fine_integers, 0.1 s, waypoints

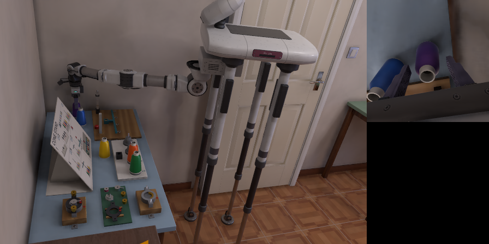R 921 -193 83, 0 0 -100, 26 -97 0, 68. Base. Camera 432 1552 998, -8 -87 -49, -99 3 11
92109,-19309,8335,-31109,-4104,-2,6759,0,0,0

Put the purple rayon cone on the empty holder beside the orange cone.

92114,-19298,8393,-31163,-3999,116,3959,11,12,3
